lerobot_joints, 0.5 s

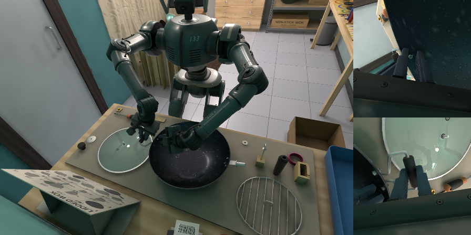R joints 105 -2 -125 63 -69 83 -123, 528 -47 110, 0 -32 -95, 1 -95 32, 17. L joints 93 27 -123 71 -9 56 137, 506 32 96, -22 -80 -56, 60 34 -72, 15. Torso joints 350. Base. Camera 951 367 748, -63 -35 -69, -39 91 -10
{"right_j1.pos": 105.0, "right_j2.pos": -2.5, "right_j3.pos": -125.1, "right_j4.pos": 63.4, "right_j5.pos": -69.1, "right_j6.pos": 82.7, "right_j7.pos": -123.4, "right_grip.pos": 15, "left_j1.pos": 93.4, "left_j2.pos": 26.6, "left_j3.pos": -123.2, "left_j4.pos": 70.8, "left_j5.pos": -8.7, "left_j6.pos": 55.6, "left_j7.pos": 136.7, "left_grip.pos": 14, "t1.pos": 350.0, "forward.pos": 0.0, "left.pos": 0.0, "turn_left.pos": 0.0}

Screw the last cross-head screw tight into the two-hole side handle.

{"right_j1.pos": 105.1, "right_j2.pos": -2.5, "right_j3.pos": -125.1, "right_j4.pos": 63.5, "right_j5.pos": -69.1, "right_j6.pos": 82.7, "right_j7.pos": -123.4, "right_grip.pos": 0, "left_j1.pos": 93.1, "left_j2.pos": 25.8, "left_j3.pos": -123.1, "left_j4.pos": 70.9, "left_j5.pos": -8.8, "left_j6.pos": 54.6, "left_j7.pos": 136.9, "left_grip.pos": 14, "t1.pos": 350.0, "forward.pos": 0.0, "left.pos": 0.2, "turn_left.pos": 0.0}
